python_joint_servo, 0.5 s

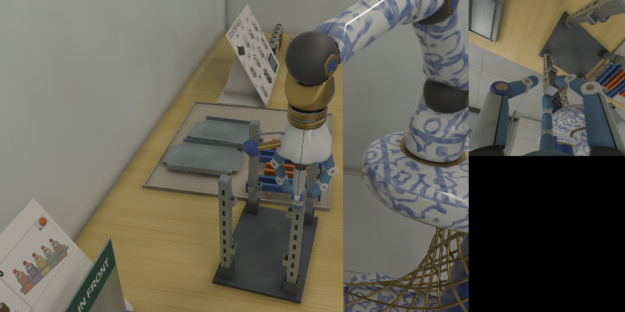R joints -55 35 -1 66 -1 81 146, 379 434 272, -1 -5 -100, -4 -100 5, 34, tips 0 -25 147, 21 12 146, -22 13 147. Torso joints 589. Base. Camera 367 1050 749, 17 -82 -55, -98 -20 0
arm.servo_j([-0.960, 0.619, -0.021, 1.153, -0.012, 1.415, 2.556])
arm.gripper.move(0.034)
arm.move_thumb(0.000, -0.025, 0.147)
arm.move_index(0.021, 0.012, 0.146)
arm.move_middle(-0.022, 0.013, 0.147)
torso.move(0.589)
base.move(0.000, 0.000, 0.000)

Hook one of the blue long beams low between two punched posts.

arm.servo_j([-0.768, 0.403, 0.047, 1.420, -0.045, 1.366, 1.922])
arm.move_thumb(0.000, -0.024, 0.147)
arm.move_index(0.022, 0.013, 0.146)
arm.move_middle(-0.023, 0.013, 0.147)
